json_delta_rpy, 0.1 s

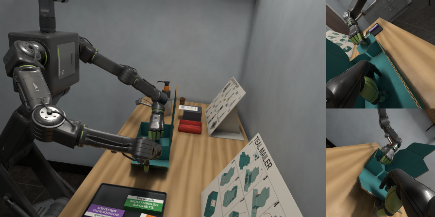R 516 -197 843, 10 33 -94, -3 94 33, 18, tips 16 16 107, 19 55 108, 6 44 74, -10 40 66, -21 39 60. L 491 44 817, -1 -1 -100, -6 100 -1, 29, tips 15 -16 124, 15 -77 125, 6 -43 74, -10 -41 66, -22 -40 59. Base. Camera 634 -1111 1394, -8 94 -32, 99 12 8

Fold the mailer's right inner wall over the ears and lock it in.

{"right": {"position": {"x": -0.2, "y": 1.6, "z": 3.8}, "rotation": {"roll": -1.1, "pitch": -0.1, "yaw": 0.0}, "grip": 0.17, "thumb": {"thumb_x": -0.1, "thumb_y": 2.1, "thumb_z": -0.5}, "index": {"index_x": 0.5, "index_y": -0.8, "index_z": -1.3}}, "left": {"grip": 0.27}}
